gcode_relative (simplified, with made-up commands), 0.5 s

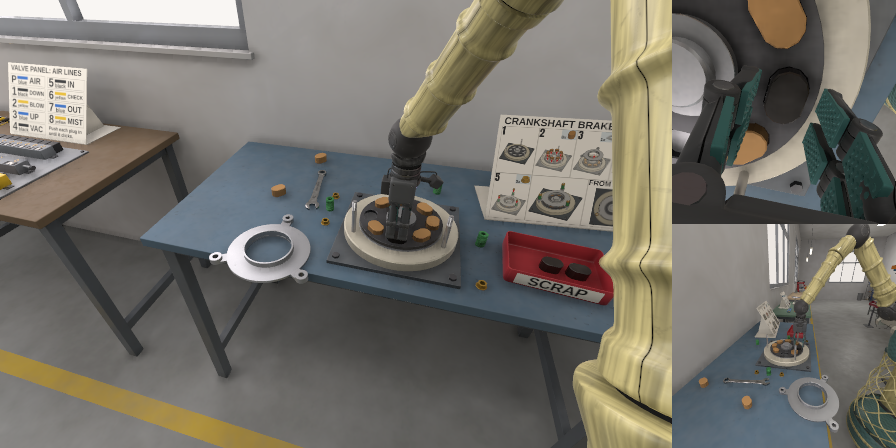R 703 -348 96, -1 -1 -100, -85 52 0, 46. Base. Camera 134 -25 608, 75 -22 -62, -28 -96 0

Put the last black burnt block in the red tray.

G91 G1 X-0.4 Y-0.6 Z-19.1 A-0.1 B0.2 C0.0 S46.4
